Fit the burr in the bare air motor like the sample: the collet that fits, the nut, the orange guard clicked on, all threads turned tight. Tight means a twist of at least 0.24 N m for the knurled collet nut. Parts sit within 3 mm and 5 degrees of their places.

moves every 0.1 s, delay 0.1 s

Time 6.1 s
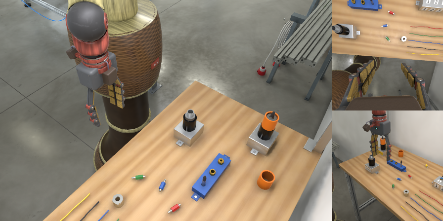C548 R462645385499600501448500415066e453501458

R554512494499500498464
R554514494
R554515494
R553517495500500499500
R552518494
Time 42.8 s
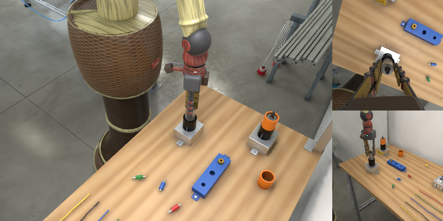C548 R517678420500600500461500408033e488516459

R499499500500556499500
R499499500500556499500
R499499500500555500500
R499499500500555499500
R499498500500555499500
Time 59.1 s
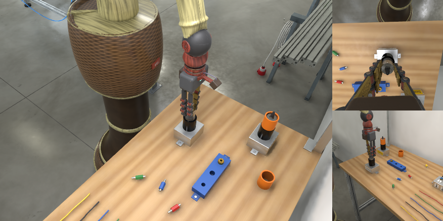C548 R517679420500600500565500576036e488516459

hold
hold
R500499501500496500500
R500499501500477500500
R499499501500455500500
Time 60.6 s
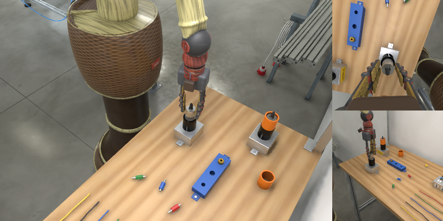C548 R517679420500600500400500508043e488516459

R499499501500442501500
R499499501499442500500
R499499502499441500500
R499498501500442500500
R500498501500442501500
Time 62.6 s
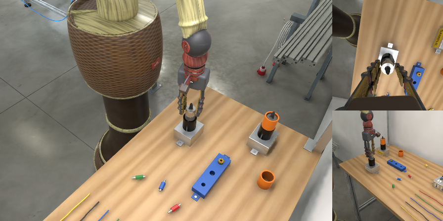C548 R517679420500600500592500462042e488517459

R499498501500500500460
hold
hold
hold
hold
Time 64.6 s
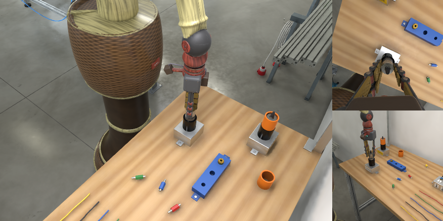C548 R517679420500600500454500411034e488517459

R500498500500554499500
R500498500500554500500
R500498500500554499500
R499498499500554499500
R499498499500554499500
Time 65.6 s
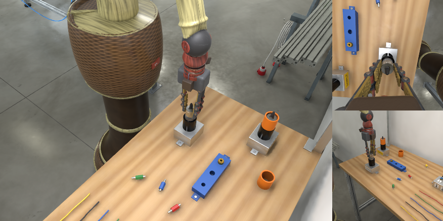C548 R517679420500600501426500568033e488517459

R498498500500554500500
R498498500500554500500
R498498500500554500500
R498498500500554500500
R498498500500554500500
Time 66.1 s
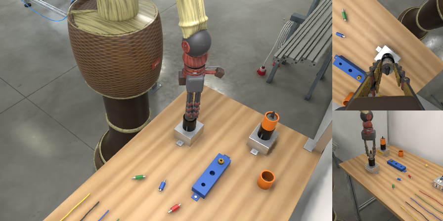C548 R517679420500600500514500599033e488517459

R498498500500551500510
R497498500500533500500
R497498501500513500500
hold
R499498500
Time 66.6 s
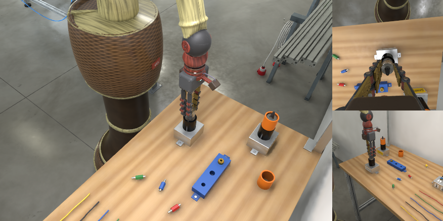C548 R517679420500600500567500575042e488516459

hold
R500499501500496500500
R500499501500477500500
R499498501500457500500
R499498501500446500500
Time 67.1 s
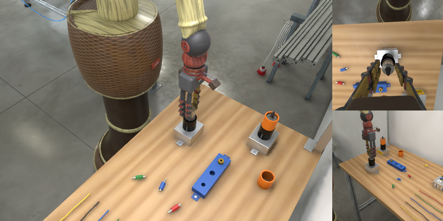C548 R517679420500600500541500591044e488517459

R499498502500444500500
R499499501499443500500
R499499501499443500500
R499498501500443501500
R500498501500443501500
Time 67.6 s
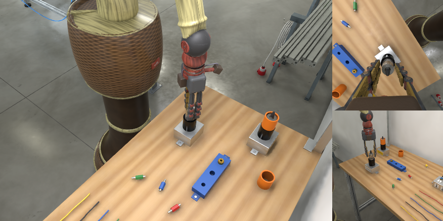C548 R517679420500600500453500588044e488517459

R500498501500443500500
R499499502500443500500
R499498501500444500500
R499498501500444500500
R499499501500443500500
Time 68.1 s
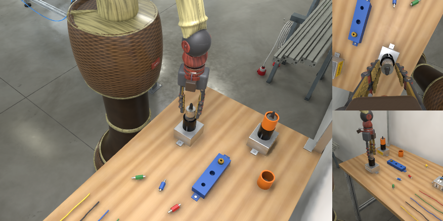C548 R517679420500600500400500506044e488517459

R499499501500443500500
R500499501499443500500
R500498501499444500500
R499498501500443500500
R499498501500443500500
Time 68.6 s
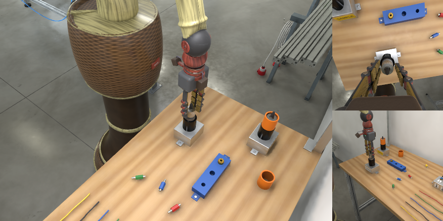C548 R517679420500600500442500418044e488517459

R499499501500443500500
R499499501499444500500
R500498501499444500500
R500498501499443500500
R499498501500443500500
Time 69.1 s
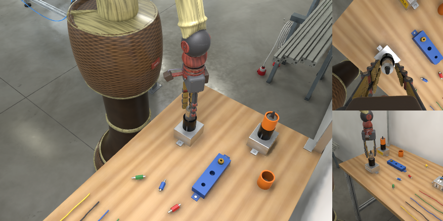C548 R517679420500600500539500408044e488517459

R499499501500447500500
R499499501500466500500
R499498501499486500500
R500498501
R500498501500500500460
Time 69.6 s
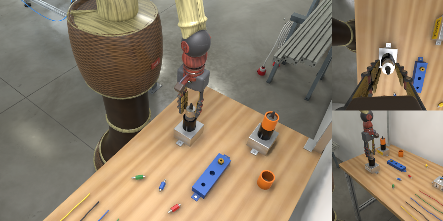C548 R517679420500600500585500448044e488517459

R500499501500501500460
R499498501500501500460
hold
R499498501500500500460
hold
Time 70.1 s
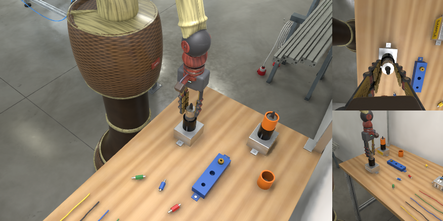C548 R517679420500600500585500447034e488517459

hold
hold
hold
hold
R499499501500523500500
R499499501500546500500
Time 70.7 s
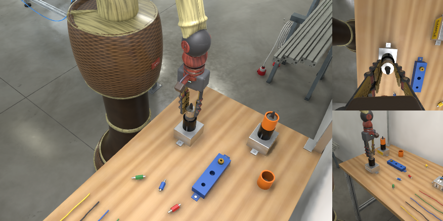C548 R517679420500600500578500438034e488517459

R499499501500557500500
R499499501500558500500
R499499501500558500500
R499499501500558499500
R499499501500558499500
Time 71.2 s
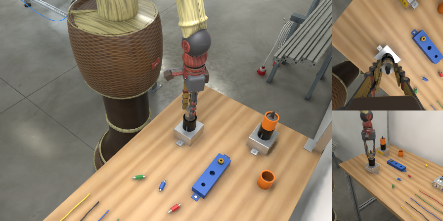C548 R517679420500600500498500400034e488517459

R500499500500559499500
R500499500501559500500
R499499500501558499500
R499499500500558499500
R499499500500558499500
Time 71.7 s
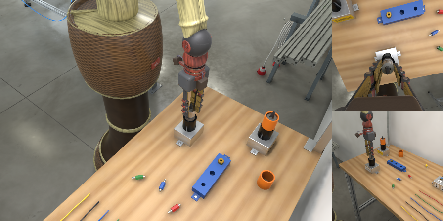C548 R517679420500600500413500452034e488517459

R499499500500558500500
R499499499500558500500
R498499499500558500500
R498499499500559500500
R498499500500559500500
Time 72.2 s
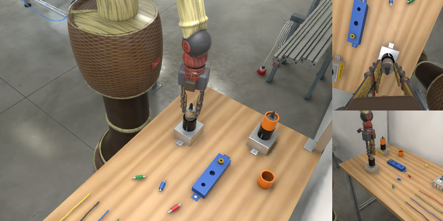C548 R517679420500600501414500551033e488517459

R498499500500556500500
R498499500500545500500
R498499500500534500500
R497499500500529500500
R497499500500528500500
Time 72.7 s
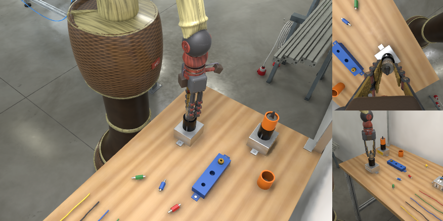C548 R517679420500600500482500598034e488517459

R498499500500528500500
R499499500499527500500
R499499500499527500500
R498498500500527500500
R498498500500528500500
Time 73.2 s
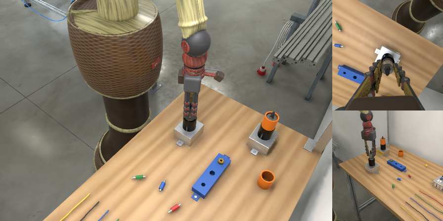C548 R517679420501600500525500597034e488517459

R498498501500526501500
R499499500500517500500
R499499500500507500500
hold
hold
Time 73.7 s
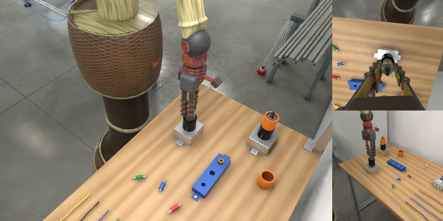C548 R517679420500600501552499585033e488517459

R499499500499501500513
hold
hold
R499498500500500500500
hold
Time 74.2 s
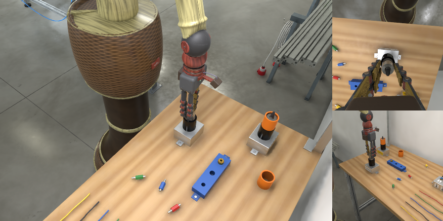C548 R517679420500600500553500585046e488517459

R499498501
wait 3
R499490501
R499480501500500500519
R500467501
R502462499500499500500
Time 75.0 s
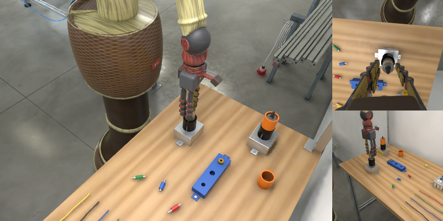C548 R517674420500600500553500585047e485512463

R517473487500496500500
R532493474500492501500
R542510465500490501500
R544516463500489500500
R542516464500489499500
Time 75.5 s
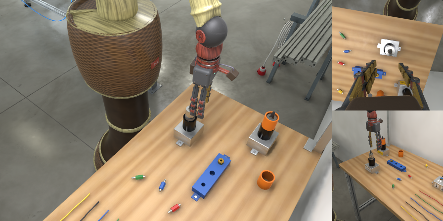C548 R530669409499600500543500590066e493517457

R540515466500489499500
R540515467499490499500
R541517467499490499500
R542519467499490499500
R542520466499489499500
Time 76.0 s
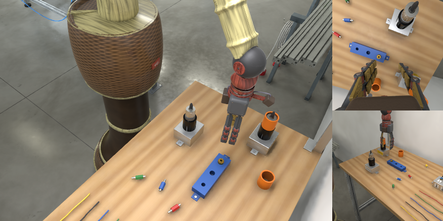C548 R552678390499600501525499597066e506536445

R541520466499489499500
R540520467499490499500
R538520469499490498500
R534520472498491498500
R525517480498493499500
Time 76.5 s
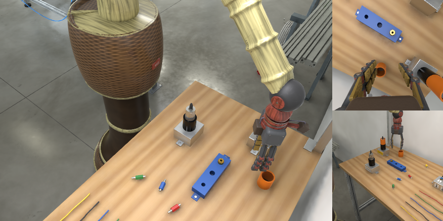C548 R573690373499600502506498600066e517560436

R516512488499495499500
R507505495
hold
hold
hold
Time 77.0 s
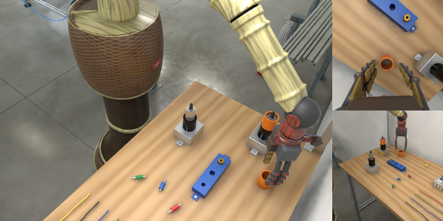C548 R578695368500600501500499600066e519568434

R500504501
R500510500
R499516500
R499517500
R499516501
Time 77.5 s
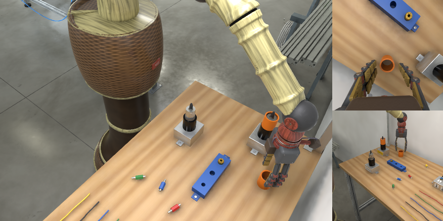C548 R579700368500600501500499600066e520573433

R499512501
R499506502
hold
R499498502
R499498502499500500460
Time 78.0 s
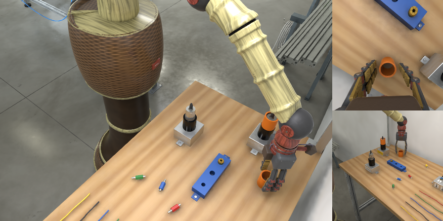C548 R579705367500600501500499600066e520576433

R499498502499500500460
R499498502500500500460
R499498501
hold
R500498501500500500460
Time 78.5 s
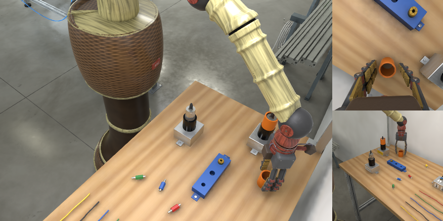C548 R578705367500600500500500600060e520576433

R499498502500500500460
R499498502499500500460
R499498502499500500490
R500498502500500500490
R500498502500500500490
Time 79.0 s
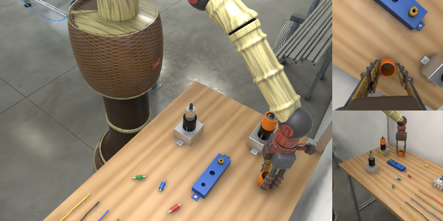C548 R578705367500600500500500600045e520576433

hold
hold
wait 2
R499489502
R498478502
R495463505
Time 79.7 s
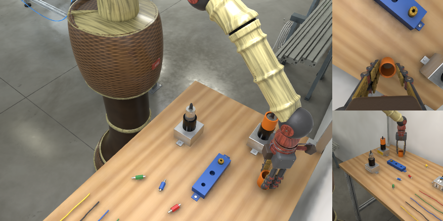C548 R578703368500600500500500600045e520572434

R489453510
R482448516
R475449522
R469456527
R465461530
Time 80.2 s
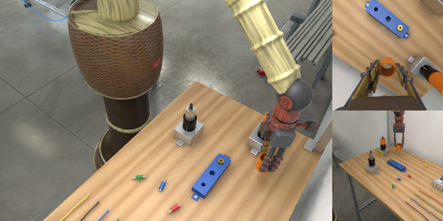C548 R569678376501600499500501600045e512545441

R462466533
R460469535
R459474536
R458477537
R457480538
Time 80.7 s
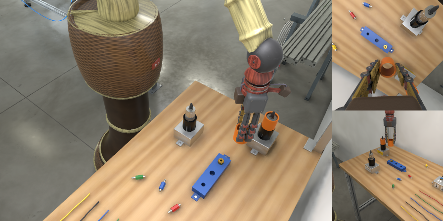C548 R550665391501600499500501600045e499522453

R456482538
R455485539
R455487539
R457491538
R460495535
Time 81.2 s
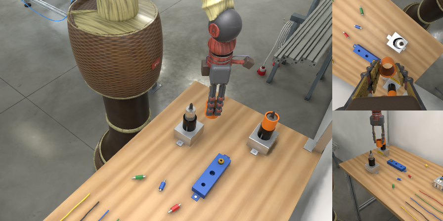C548 R528657410501600499500501600045e484507466

R469499526
R479502517
R490502509
hold
hold
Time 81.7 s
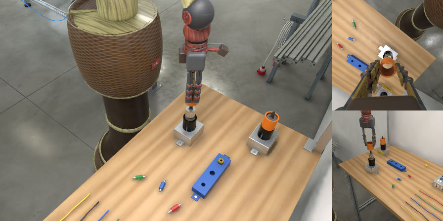C548 R517658420500600500500500600045e480504470

hold
R499505501
R499512502
R499518502
R500518500
